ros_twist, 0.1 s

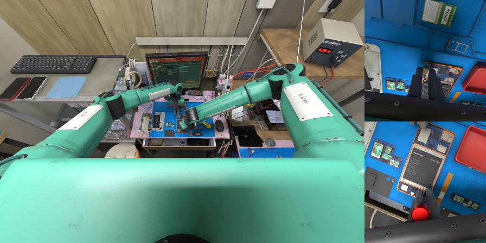R 489 -23 55, 22 15 -96, 54 -84 0, 6. L 612 41 34, -26 -1 -97, 3 -100 0, 11. Base. Head 0 60. Camera 122 1 765, 50 0 -87, 0 -100 0

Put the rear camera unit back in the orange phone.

right_twist: {linear: {x: 0.001, y: -0.005, z: -0.001}, angular: {x: 0.00, y: 0.00, z: 0.00}}
right_gripper: {position: 0.000}
left_twist: {linear: {x: -0.023, y: -0.147, z: -0.003}, angular: {x: 0.04, y: 0.00, z: -0.06}}
left_gripper: {position: 0.007}
cmd_vel: {linear: {x: 0.000, y: 0.000}, angular: {z: 0.00}}
head: {pan: 0.00, tilt: 0.00}
